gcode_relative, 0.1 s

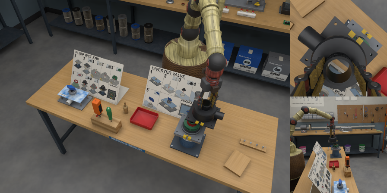R 682 31 332, -1 0 -100, 32 -95 0, 55. Base. Camera 1516 -243 1259, -69 -4 -72, -4 100 -2

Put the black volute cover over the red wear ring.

G91 G1 X6.0 Y-15.4 Z-1.8 A0.0 B0.0 C0.0 S44.0
